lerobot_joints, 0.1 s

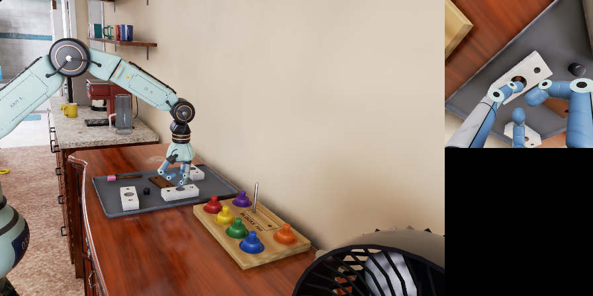R joints -1 35 81 0 58 -121, 573 13 1013, 0 0 -100, -53 85 0, 9, tips 0 0 146, 16 9 108, -16 9 108. Torso joints 308. Base. Camera 382 -1034 1480, 29 91 -30, 96 -29 6
{"j1.pos": -1.3, "j2.pos": 35.4, "j3.pos": 81.2, "j4.pos": 0.0, "j5.pos": 58.1, "j6.pos": -120.7, "grip.pos": 7, "thumb_x.pos": 0.0, "thumb_y.pos": 0.4, "thumb_z.pos": 146.5, "index_x.pos": 16.5, "index_y.pos": 9.2, "index_z.pos": 108.2, "middle_x.pos": -16.2, "middle_y.pos": 9.2, "middle_z.pos": 108.4, "t1.pos": 308.2, "forward.pos": 0.0, "left.pos": 0.0, "turn_left.pos": 0.0}

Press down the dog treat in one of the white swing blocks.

{"j1.pos": -0.7, "j2.pos": 35.7, "j3.pos": 82.6, "j4.pos": -0.1, "j5.pos": 56.6, "j6.pos": -121.2, "grip.pos": 7, "thumb_x.pos": 0.0, "thumb_y.pos": -0.4, "thumb_z.pos": 147.2, "index_x.pos": 16.6, "index_y.pos": 9.2, "index_z.pos": 108.2, "middle_x.pos": -16.6, "middle_y.pos": 9.6, "middle_z.pos": 108.9, "t1.pos": 308.1, "forward.pos": 0.0, "left.pos": 0.0, "turn_left.pos": 0.0}
